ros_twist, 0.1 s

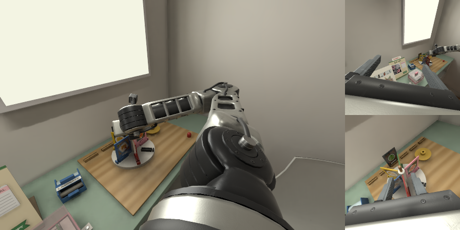R 369 -442 171, 52 -56 -65, -74 -67 0, 44. L 303 240 439, 60 -79 -11, -79 -57 -22, 110. Base. Head -70 28. Camera 70 -86 472, 29 -83 -47, -94 -33 0

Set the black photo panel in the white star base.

right_twist: {linear: {x: 0.091, y: -0.064, z: 0.052}, angular: {x: 0.13, y: 0.04, z: -0.65}}
right_gripper: {position: 0.044}
left_twist: {linear: {x: 0.000, y: 0.000, z: 0.000}, angular: {x: 0.00, y: 0.00, z: 0.00}}
left_gripper: {position: 0.110}
cmd_vel: {linear: {x: 0.000, y: 0.000}, angular: {z: 0.00}}
head: {pan: 0.00, tilt: 0.00}
